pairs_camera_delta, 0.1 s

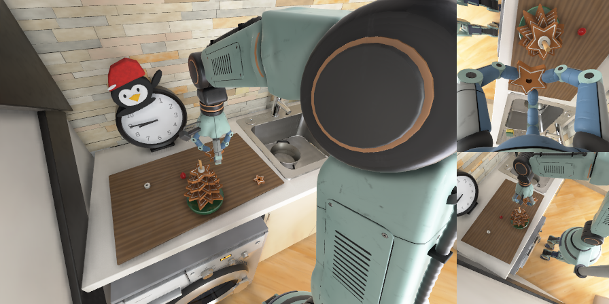R -42 4 579, 0 74 67, -23 -66 72, 36, tips 0 -31 133, 20 12 132, -21 12 132. Base. Camera 1539, 0 -74 -68

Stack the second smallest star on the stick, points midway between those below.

position x=-19 y=-1 z=-5 rotation rx=-0.1 ry=+6.6 rz=+6.1 grip=-15 thumb thumb_x=+0 thumb_y=+6 thumb_z=-3 index index_x=-1 index_y=-4 index_z=-1 middle middle_x=+2 middle_y=-4 middle_z=-2 | base forward=+0 left=+0 turn_left=+0.0
